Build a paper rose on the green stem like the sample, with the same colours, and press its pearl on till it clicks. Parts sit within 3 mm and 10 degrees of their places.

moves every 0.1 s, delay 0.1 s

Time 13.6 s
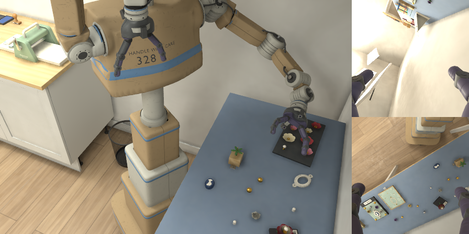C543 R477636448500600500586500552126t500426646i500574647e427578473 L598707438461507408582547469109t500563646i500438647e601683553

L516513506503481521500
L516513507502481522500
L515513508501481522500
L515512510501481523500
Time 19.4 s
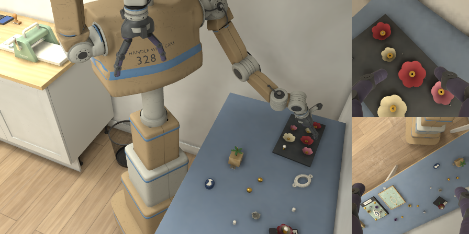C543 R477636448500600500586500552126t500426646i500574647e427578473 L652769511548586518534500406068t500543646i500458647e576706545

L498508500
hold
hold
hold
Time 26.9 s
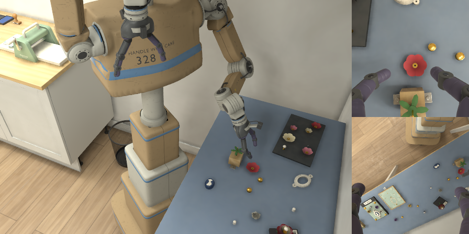C543 R477636448500600500586500552126t500426646i500574647e428578473 L582764476541589481457500410064t500541647i500460647e567713550

L505529492501501502500
L502523496
L500515499499501500500
hold
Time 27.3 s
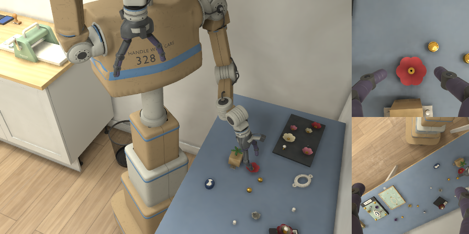C543 R477636447500600500586500552126t500426646i500574647e428578473 L584775473538591482456500410068t500543646i500458647e556716549

L499500501500500500500
hold
hold
hold
hold
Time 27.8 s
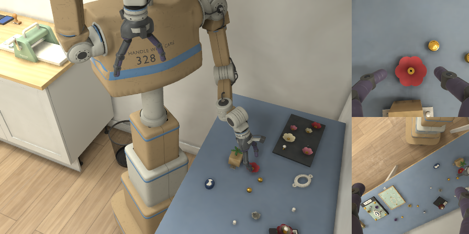C543 R477636447500600500586500552126t500426646i500574647e428578473 L584775473538591482456500410068t500543646i500458647e556716549

L500499501
hold
hold
hold
L500506500
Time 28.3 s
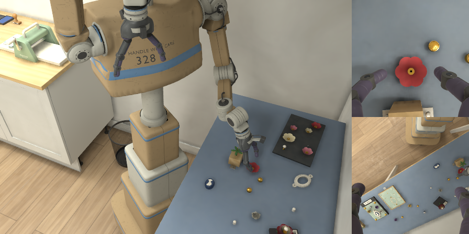C543 R477636447500600500586500552126t500426646i500574647e428578473 L584776473538591482456500410068t500543646i500458647e555716549

L500513500
L499514501
L499512501
L499508501
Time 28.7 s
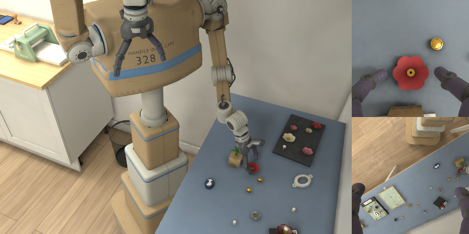C543 R477636447500600500586500552126t500426646i500574647e428578473 L584782473538591482456500410068t500543646i500458647e552717548

L499505501
L499502501
hold
hold
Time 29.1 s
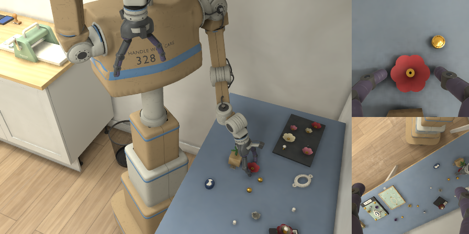C543 R477636447500600500586500552126t500426646i500574647e428578473 L584784473538591482456500410068t500543646i500458647e551717548

hold
Lt500495500i500505500
hold
Li500505500
Lt500495500i500505500
Lt500495500i500505500
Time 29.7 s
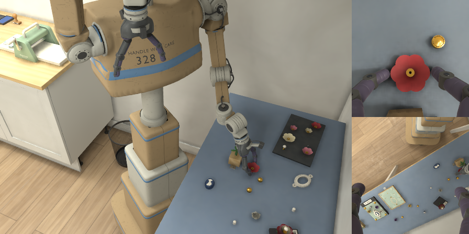C543 R477636447500600500586500552126t500426646i500574647e428578473 L584784473538591482456500410058t500538646i500463647e551717548

Lt500495500i500505500
Lt500498499i500503499
hold
L500498501
L500496501
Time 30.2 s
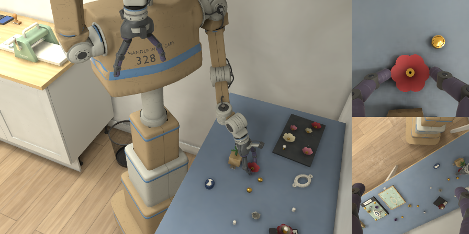C543 R477636447500600500586500552126t500426646i500574647e428578473 L584784473538591482456500410055t500536646i500464646e551717548

L500494501
L499493501
L499488501
L500481500
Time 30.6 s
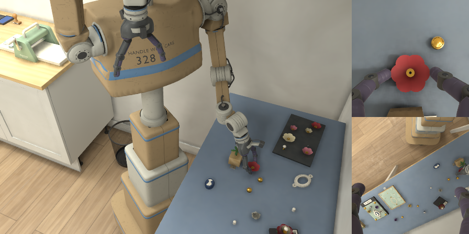C543 R477636447500600500586500552126t500426646i500574647e428578473 L584782473538591482456500410055t500536646i500465646e552717548

L500475500
L500468501
L498465502
L494463503
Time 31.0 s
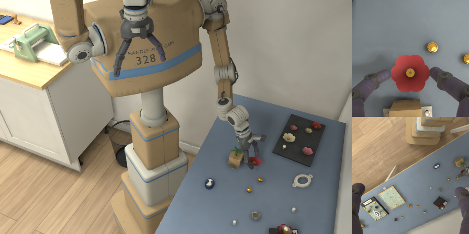C543 R477636447500600500586500552126t500426646i500574647e428578473 L584770473538591481456500410055t500536646i500465646e561715548

L488467507500499500500
L481473513e532485500
L475483517e525487501
L472491518501498500500e518490500
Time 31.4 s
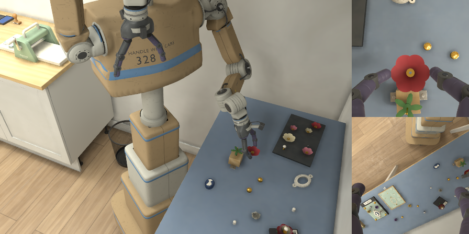C543 R477636447500600500586500552126t500426646i500574647e428578473 L578757477538590481456500410054t500536646i500465646e575708548

L475498516e509494498
L479501514
L485504510
L491506505
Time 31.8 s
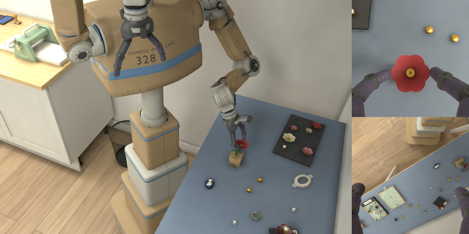C543 R477636448500600500586500552126t500426646i500574647e428578473 L569757484539590482458500409054t500536646i500465646e578706548

L496505502
hold
L499499501
hold
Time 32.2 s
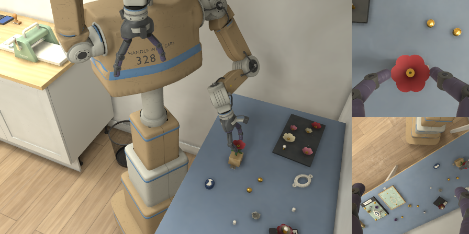C543 R477636447500600500586500552126t500426646i500574647e428578473 L567759484539591482458500409054t500536646i500465646e577707549

hold
L499500501
L498502501
L498503501
L499502501
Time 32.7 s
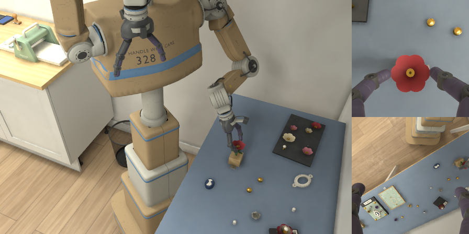C543 R477636447500600500586500552126t500426646i500574647e428578473 L567761484539591482458500409054t500536646i500465646e577707549

L499502500
L499502500
L499503501
L499505501
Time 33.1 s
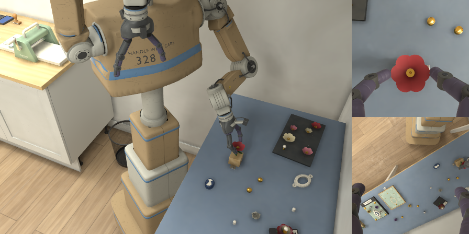C543 R477636447500600500586500552126t500426646i500574647e428578473 L567762484539591482458500409054t500536646i500465646e575708549

L499505501
L499505501
L499503501
L499502501
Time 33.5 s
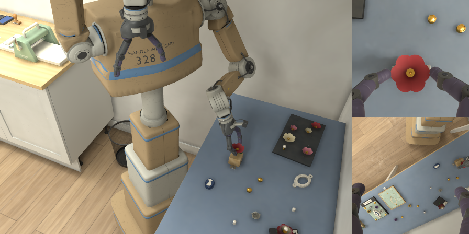C543 R477636447500600500586500552126t500426646i500574647e428578473 L567765484539591482458500409054t500536646i500465646e574710550

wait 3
Lt500499500i500501500
Lt500499500i500501500
Lt500502500i500498500
Lt500505500i500496500
Li500495500
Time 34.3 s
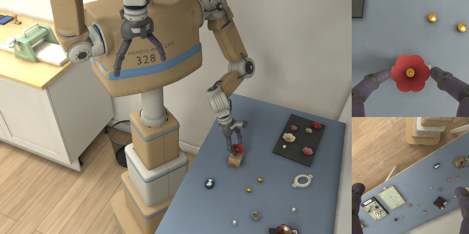C543 R477636447500600500586500552126t500426646i500574647e428578473 L567765484539591482458500409057t500537646i500464646e573710550

hold
Lt500502500
hold
hold
hold
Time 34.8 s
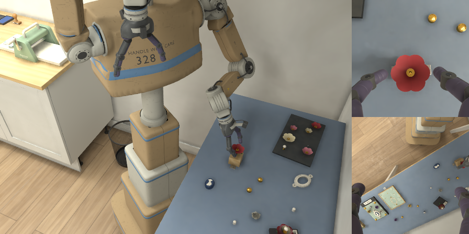C543 R477636447500600500586500552126t500426646i500574647e428578473 L567765484539591482458500409065t500541646i500459646e573710550

L499491501t500495500i500505500
L502483501
L514480502t500495500i500505500
L527483504499499499500t500499500i500501500
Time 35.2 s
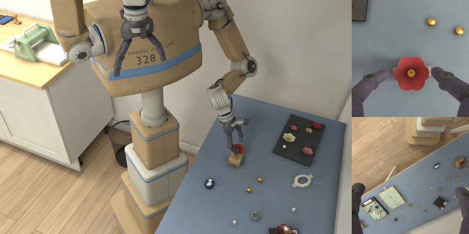C543 R477636447500600500586500552126t500426646i500574647e428578473 L568761484539591482458500409058t500537646i500463646e576708550

L539489506t500498500i500503500
L547495507499500498500t500497500i500503500
L551497507t500498500
L552498507499500497500i500501500
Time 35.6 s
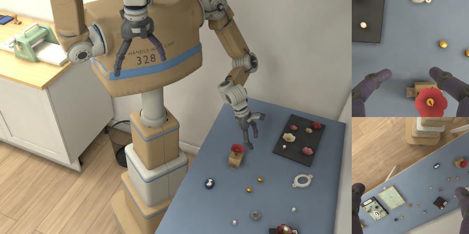C543 R477636448500600500586500552126t500426646i500574647e428578473 L586757486540590481458500409052t500535646i500466646e578708557

L551500507499500497500t500498500i500503500
L551501507499500497500t500499500i500501500
L551502508499499497500
L552503509499499496500
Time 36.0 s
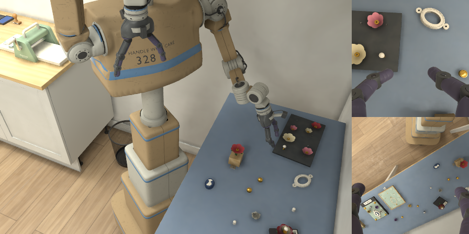C543 R477636448500600500586500552126t500426646i500574647e428578473 L609758489542589480458499409049t500533646i500467646e567715561

L551505508
L549508507500500497500
L548512507499500497500
L545515506
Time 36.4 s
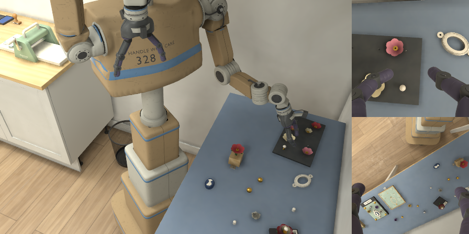C543 R477636447500600500586500552126t500426646i500574647e428578473 L635762493545587480459500409049t500533646i500467646e559716550

L537519505499500498500
L526520503499500498500
L514520501
L506517500
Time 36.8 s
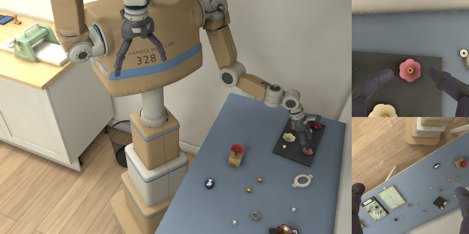C543 R477636448500600500586500552126t500426646i500574647e427578473 L648771495546586480459500409049t500533646i500467646e564712544

L501509499
hold
hold
hold
hold
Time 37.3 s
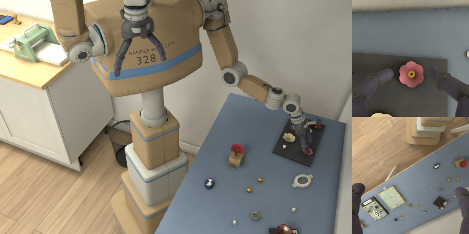C543 R477636448500600500586500552126t500426646i500574647e428578473 L648774494547586479459500409049t500533646i500467646e564712543

hold
L498505500
L498512501
L498513501
L499511501
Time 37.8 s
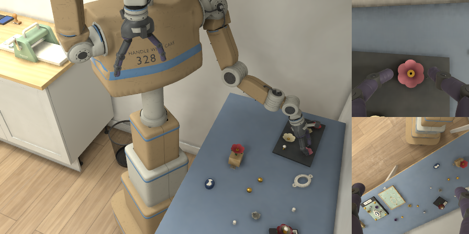C543 R477636448500600500586500552126t500426646i500574647e428578473 L648778494547586479459500409049t500533646i500467646e565711542

L499508500
L499505500
hold
hold
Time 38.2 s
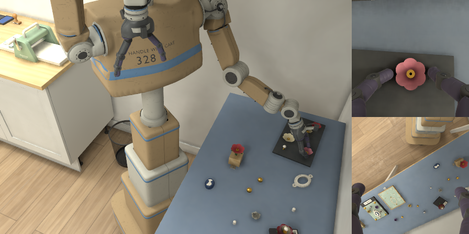C543 R477636448500600500586500552126t500426646i500574647e428578473 L648782494547586479459500409049t500533646i500467646e566711542

hold
L498498501
Lt500495500i500505500
hold
Lt500495500i500505500
Lt500495500i500505500
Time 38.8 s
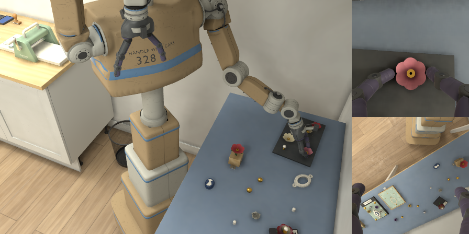C543 R477636448500600500586500552126t500426646i500574647e428578473 L648782494547586479459500409043t500530646i500470647e566711542

Lt500495500i500505500
Lt500498499i500502499
Lt500499499i500502499
L499497501
L499495501t500499500e502500503
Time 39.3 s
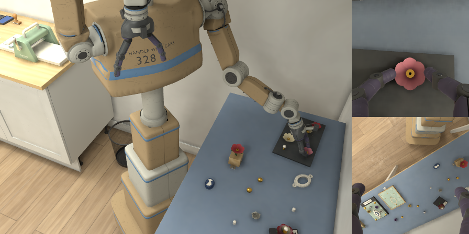C543 R477636448500600500586500552126t500426646i500574647e428578473 L648782494547586479459500409039t500528646i500472646e566711542

L498491500
L498486501
L496477500
L492468499500498500500
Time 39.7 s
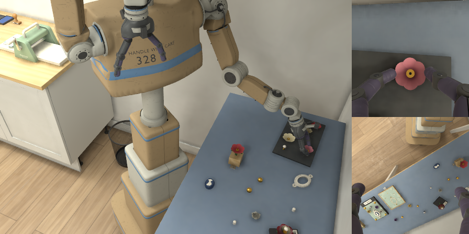C543 R477636448500600500586500552126t500426646i500574647e428578473 L648776494547586479459500409039t500528646i500472646e564712544

L481464498501494502500
L468464496502491504500
L458472494502490506500
L453478492502489506500e512498510
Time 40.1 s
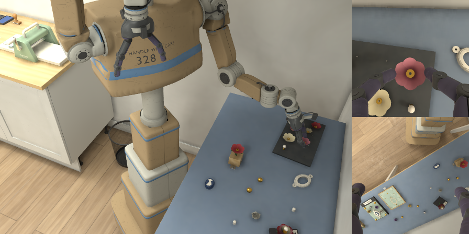C543 R477636448500600500586500552126t500426646i500574647e428578473 L635762493544588485469500405039t500528646i500472646e562714546

L451485493502489506500e520495511
L450489494502491505500
L450492494501494504500
L449494495
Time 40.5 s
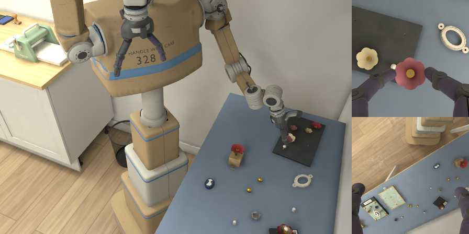C543 R477636448500600500586500552126t500426646i500574647e428578473 L617757490541591492481500402039t500528646i500472646e569712551

L448495495
L447496495500502499500
L447498495500506497500
L448498495499508497500
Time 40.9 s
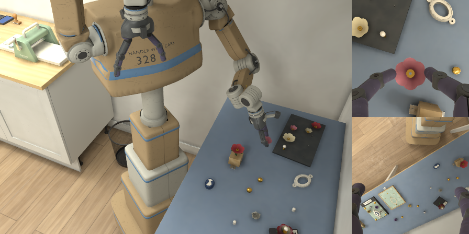C543 R477636448500600500586500552126t500426646i500574647e428578473 L591757487542590491478500403039t500528646i500472646e580705551

L450499496499510496500
L454499497498511495500
L461500497498510496500
L470502498499508497500
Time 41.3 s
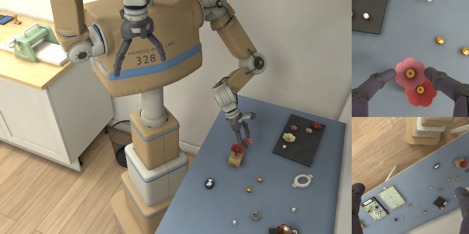C543 R477636447500600500586500552126t500426646i500574647e428578473 L574757485546587483465500406039t500528646i500472646e583702546

L480504499499506498500
L491506500499503499500
L496504500
hold
